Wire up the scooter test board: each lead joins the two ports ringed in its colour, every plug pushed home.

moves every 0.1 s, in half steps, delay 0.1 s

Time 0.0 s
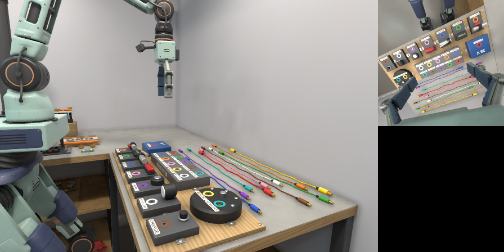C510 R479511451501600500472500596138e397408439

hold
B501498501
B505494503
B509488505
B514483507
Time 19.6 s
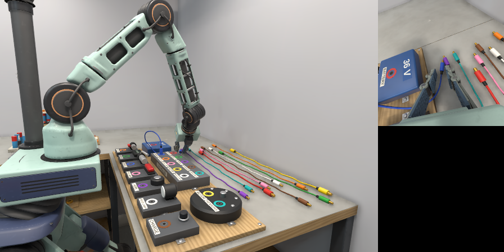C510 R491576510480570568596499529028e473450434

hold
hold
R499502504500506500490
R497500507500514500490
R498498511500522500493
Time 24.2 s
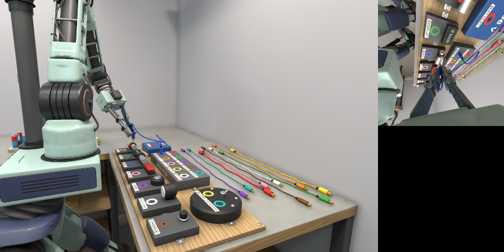C510 R441546463558573464555498583011e413428432

R510570468
R510550486
R505528495
R500512500
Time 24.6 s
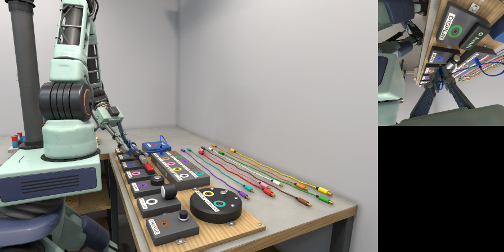C510 R442560455558571459555503583011e411433443

hold
hold
hold
hold
R500508498
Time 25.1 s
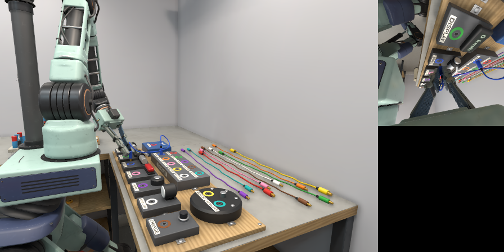C510 R442562455557571460555503583011e411434444

R500516498
R498518498
R498514500
R500512500
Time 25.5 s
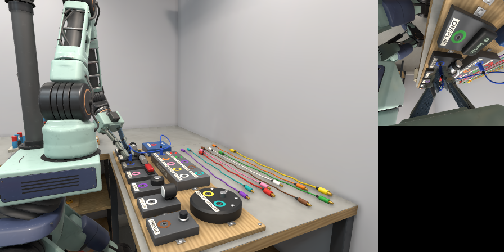C510 R441565454557571459555503583011e410435447

R500512500
R500508500
hold
hold
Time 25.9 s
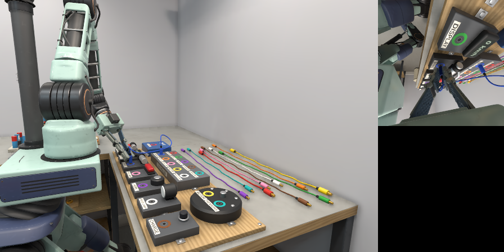C510 R442566454558571459555503583011e410436449

R500512500
R500520500
R500520500
R500518500
hold
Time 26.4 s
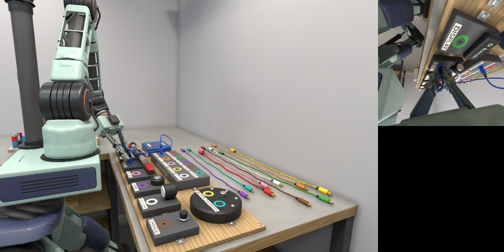C510 R442567454558570459555503583011e409437451

hold
hold
R500508500
R500500498
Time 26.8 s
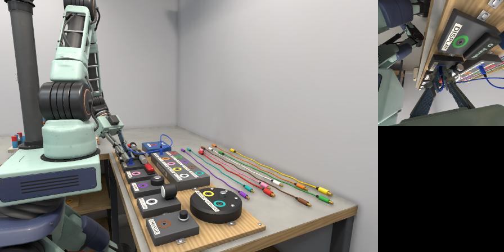C510 R442567454559570459555503583011e409438451

R500498498
hold
hold
R498498500498500502515
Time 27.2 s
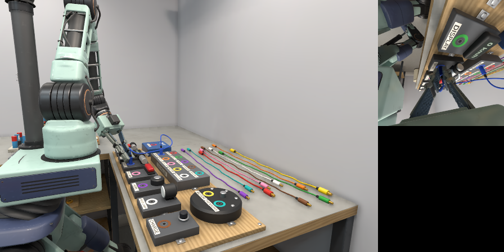C510 R442567454558571460555503584011e410437449

hold
R498500500500500500500
R500500500
R493490505
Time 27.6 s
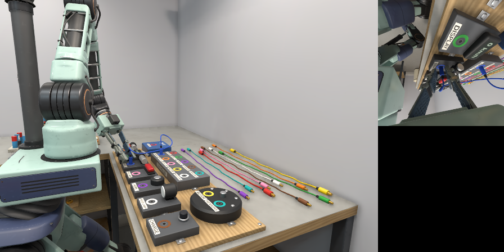C510 R441567454557571460555503584026e410437449

R477470519
R467446541502500502500
R467426563505500503500
R497432580516504509500
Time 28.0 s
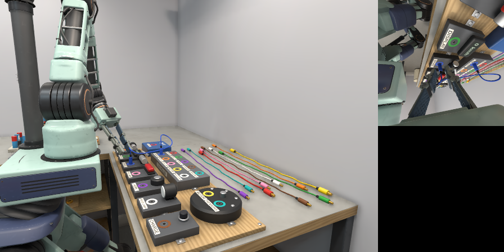C510 R436559460557572461555503584026e410434445

R549456586532508518500
R588478587551512531500
R604486584565516543500
R600490575566518545500
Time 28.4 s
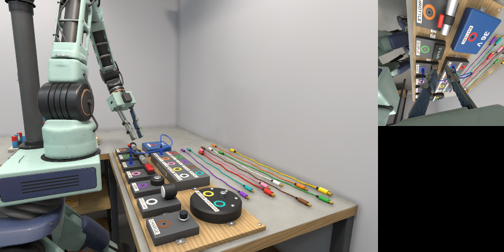C510 R448550479540590480561490578026e417428431

R592492568561518541500
R587492563556518538500
R584494557550516539500
R581496552546514538500
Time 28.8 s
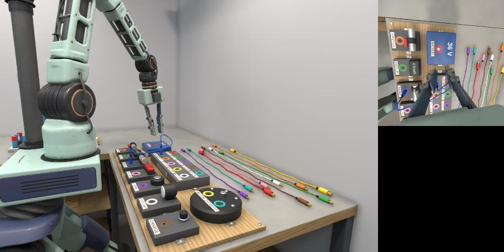C510 R467548493509598517576482563026e425425421

R581500552544516538500
R589506562547516546500
R598518575551516551500
R586550575543514545500
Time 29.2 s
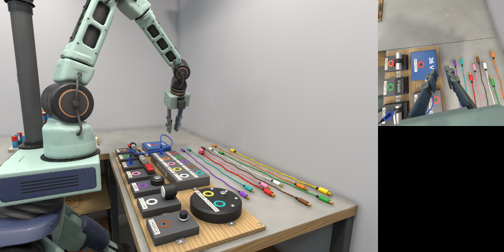C510 R484548506482586548586490550026e442430427

R555582565530508531500
R523590546518504517500e591578542
R505578526
R496552511
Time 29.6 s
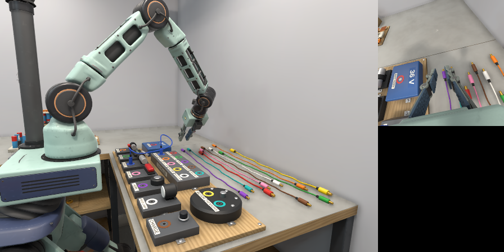C510 R495563518468571563589500545026e469447437

R496528503
R500512498
R500504498
hold
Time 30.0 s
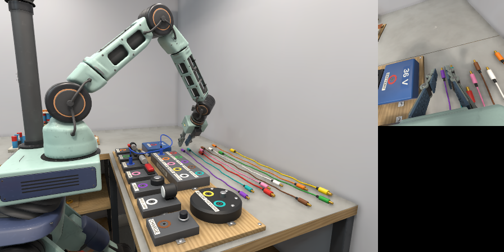C510 R494569519469570564590500544026e473452439

hold
R500512500500500500494
R502524500
R502530500
R500530500
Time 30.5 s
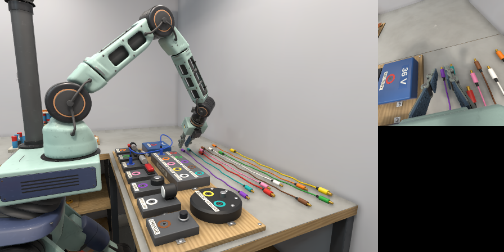C510 R495571519469570564590499544019e474453440

R500524500
R500516500
hold
hold
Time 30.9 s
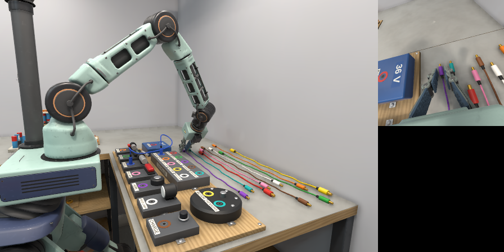C510 R495576519469570564590499544020e477456441

R500506500498500500490
R500506500498500500490
R500506500500500500490
R495504497500500500488
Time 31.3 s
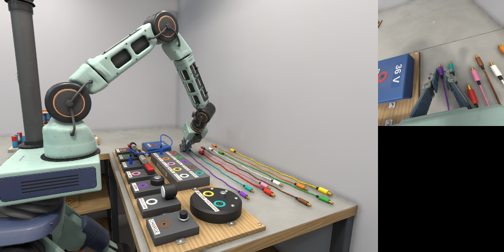C510 R495576519469570564590499544012e477456441

hold
R498504498
hold
hold
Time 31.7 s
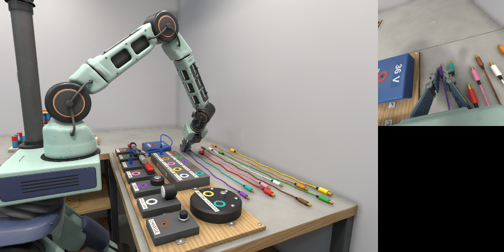C510 R495576519469570564590499544011e477456440

hold
hold
R498476498
R499444494496500501500
R502410477482504503500
